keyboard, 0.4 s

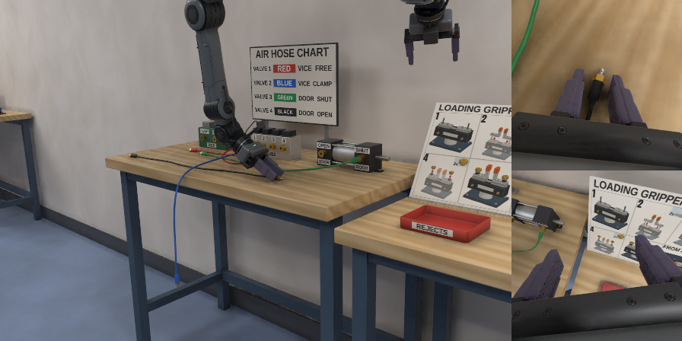R 444 24 1332, 28 75 61, 93 -6 -35, 94. L 46 361 1534, 69 60 -40, -50 0 -87, 34. Base. Camera 1230, -1 22 98, 100 4 0

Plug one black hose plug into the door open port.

L> x34
